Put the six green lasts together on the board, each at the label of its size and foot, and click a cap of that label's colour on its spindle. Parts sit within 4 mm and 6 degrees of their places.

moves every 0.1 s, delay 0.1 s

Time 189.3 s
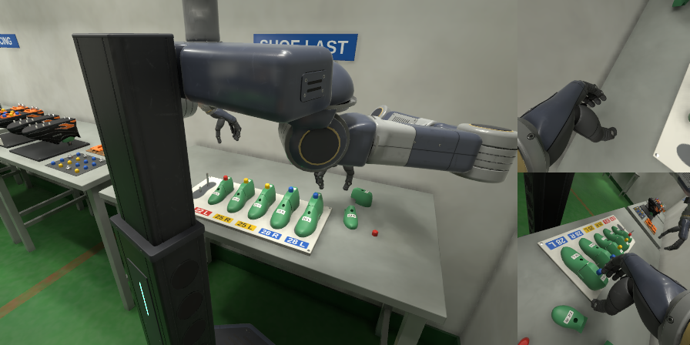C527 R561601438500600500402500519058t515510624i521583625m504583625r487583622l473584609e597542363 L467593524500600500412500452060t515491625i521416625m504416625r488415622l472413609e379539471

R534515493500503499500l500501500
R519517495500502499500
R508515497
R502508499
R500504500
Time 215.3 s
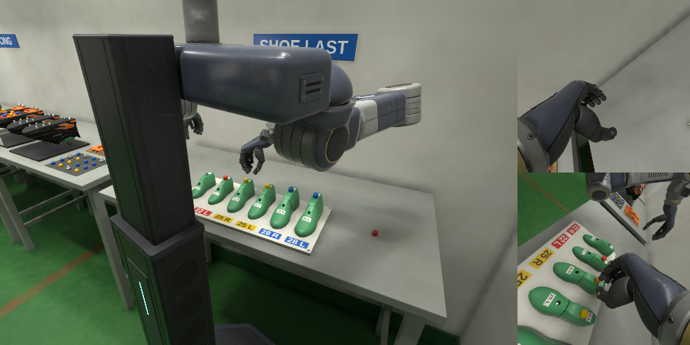C527 R498601462500600501411500546019t516533622i521566625m504567624r487570622l473572609e580532410 L427594540500600500451500413060t515491625i521416625m504416625r488415622l472413609e404592461

R556501468i500502500e529507442
R556501468e522509440
R556499469e516508439
R557499469e510508439
R557501469e504506444
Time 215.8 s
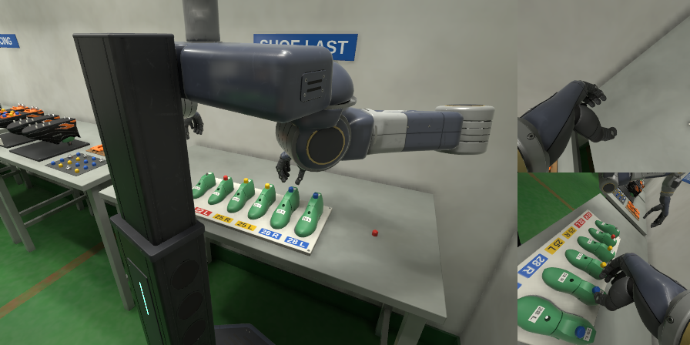C527 R529601446500600501411500546030t515525624i521570625m504569625r487570622l473572609e595536378 L428593540499600500451500413060t515491625i521416625m504416625r488415622l472413609e404592461

R557501469e499507448
R557500469e496504451
R557500469e493504459
R557500470e492503465
R556501470e492501472
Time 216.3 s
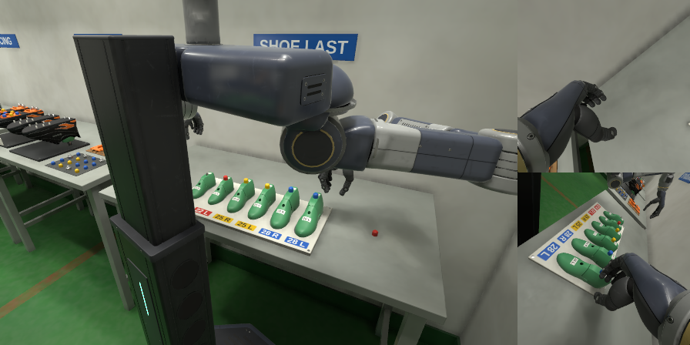C527 R560601431500600501411500545030t515525624i521570625m504569625r487570622l473572609e595539348 L428593540499600500451500413060t515491625i521416625m504416625r488415622l472413609e404592462

R555505470e492505476
R552509472e494504484
R539515479
R523517487
R511514494
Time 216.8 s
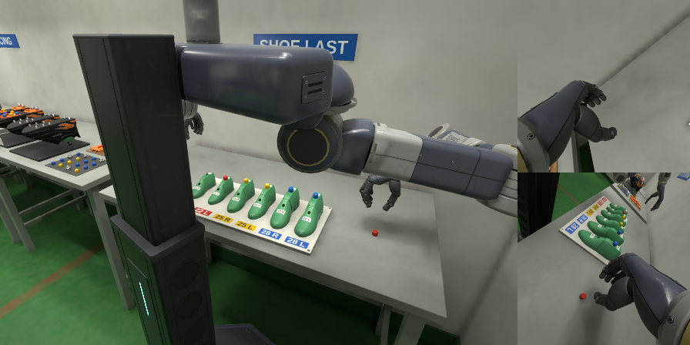C527 R586606417500600501411499546030t515525624i521569625m504569625r487570622l473572609e592542336 L428593540499600500451500413060t515491625i521416625m504416625r488415622l472413609e404592461

R504510497
R500506499
hold
hold
hold
hold
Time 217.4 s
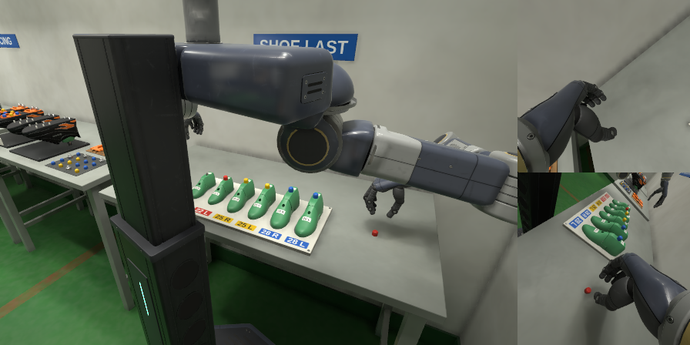C527 R588610416500600500411500545030t515525624i521569625m504569625r487570622l473572609e592545337 L428593540499600500451500413060t515491625i521416625m504416625r488415622l472413609e404592461

hold
hold
R499500500
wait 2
R499499499
R499500499
R499505499
R500512500
R500520500e500508504
R500525500e500510505
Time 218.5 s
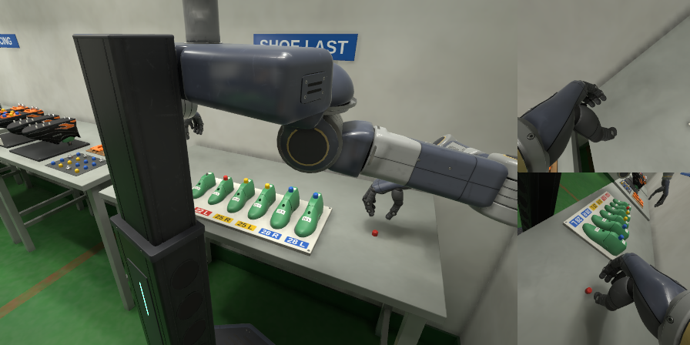C527 R588613417500600500411500545030t515525624i521569625m504569625r487570622l473572609e591546337 L428593540499600500451500413060t515491625i521416625m504416625r488415622l472413609e404592461

R499526499e499514505
R499524499t500504500i500496500m500496500r500495500l500496500e499512504
R499519499t500511500i500489500m500489500r500489500l500489500e499510504
R500514499t500504500i500499500m500499500r500495500l500495500
R500509499t500501500i500498500m500498500r500497500l500498500
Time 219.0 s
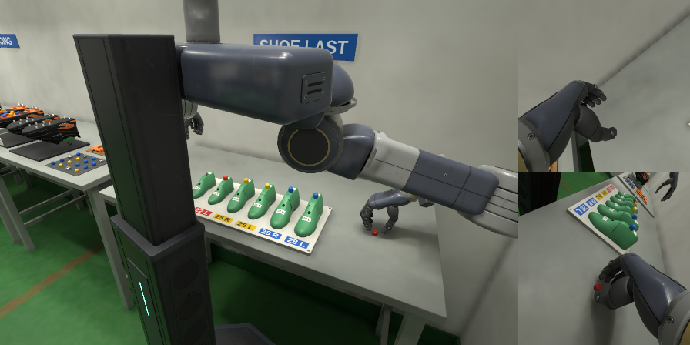C527 R588626417500600500411500545021t515529624i521565625m504565625r487565622l472567609e591552339 L428593540499600500451500413060t515491625i521416625m504416625r488415622l472413609e404592461

R500504500t500499500i500499500m500499500r500497500l500497500
R499501500t501506498i500494499m500496499
R499500499t500502500i500497500m500497500l500497500
Rt500503500i500496500m500496500l500498500
Rt500501500i500499500m500501500r500498500l500497500
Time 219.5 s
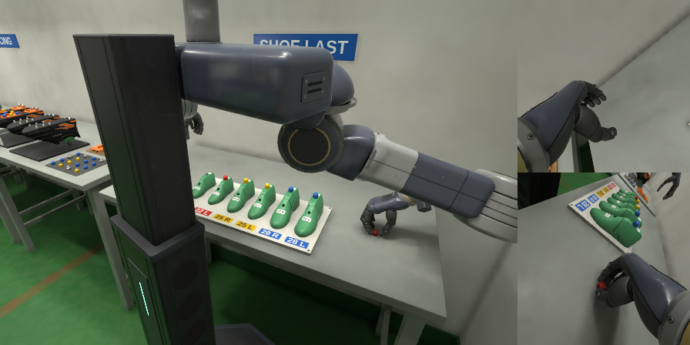C527 R588629417500600500411500545013t515533624i521561625m504561625r487559622l472561609e591554340 L428593540499600500451500413060t515491625i521416625m504416625r488415622l472413609e404592461

Rt501505498i500498499m500500499
Rt501508497i500497498m500500499
Rt501506498
Rt500504499m500498500r500499500l500499500
Rt500505499i499495499
